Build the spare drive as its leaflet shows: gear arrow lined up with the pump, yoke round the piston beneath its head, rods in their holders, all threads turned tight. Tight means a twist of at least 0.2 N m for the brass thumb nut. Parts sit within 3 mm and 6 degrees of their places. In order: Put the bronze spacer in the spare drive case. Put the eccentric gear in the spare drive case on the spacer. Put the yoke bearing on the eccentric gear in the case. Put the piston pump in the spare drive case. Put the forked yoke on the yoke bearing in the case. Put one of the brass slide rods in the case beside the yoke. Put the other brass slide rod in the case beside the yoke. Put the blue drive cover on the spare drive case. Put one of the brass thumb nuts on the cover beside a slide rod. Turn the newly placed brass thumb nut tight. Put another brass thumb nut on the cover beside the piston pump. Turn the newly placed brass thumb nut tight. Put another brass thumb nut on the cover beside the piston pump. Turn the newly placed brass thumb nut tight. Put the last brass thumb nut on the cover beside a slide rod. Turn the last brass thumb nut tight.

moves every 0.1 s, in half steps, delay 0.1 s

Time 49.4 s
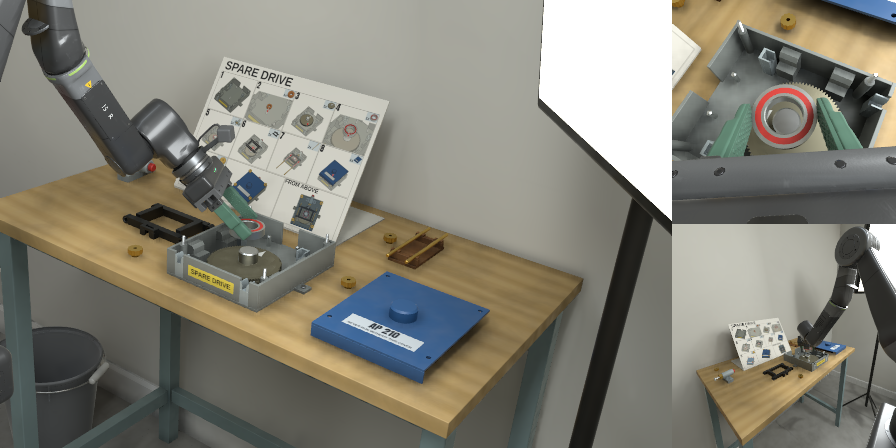C524 R476657591571570495494500400061e399541556

R498526499
hold
hold
hold
hold
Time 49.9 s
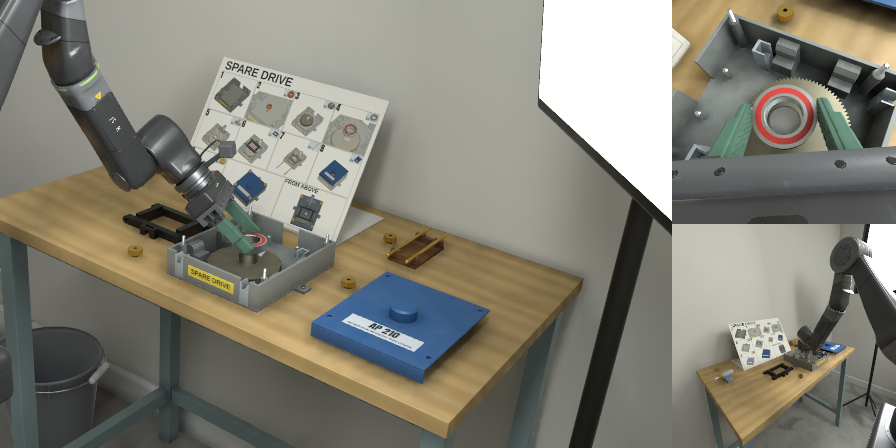C524 R476660591571570495494500400061e402543557

hold
R497498500
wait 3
R497500497
R496504499
R497508500
R498510499502500501500
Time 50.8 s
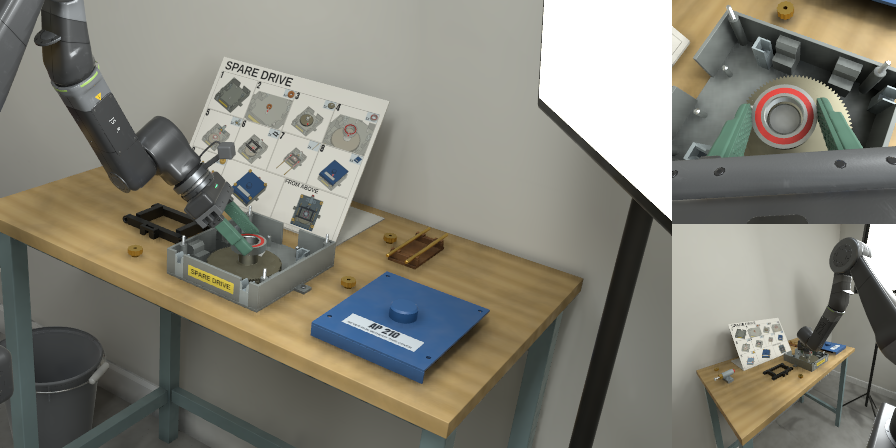C524 R476661591571570495494500400061e402544558

R498508499
R498508499
R498508499
R498510499
